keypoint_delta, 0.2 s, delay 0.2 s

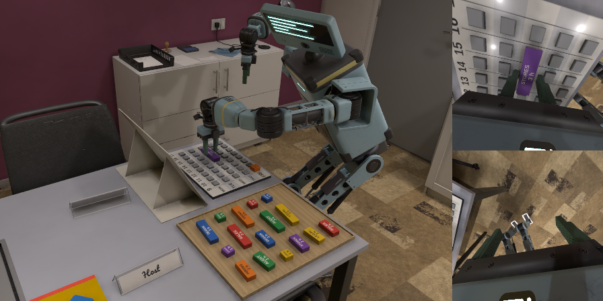R 128 715 2004, 1 100 -1, 16 1 99, 110. L -33 899 1573, 1 100 0, 82 0 57, 37. Base. Camera 945, 2 50 87, 100 -4 0

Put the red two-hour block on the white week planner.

R500500500 L547477448506499505493499495 B500500500
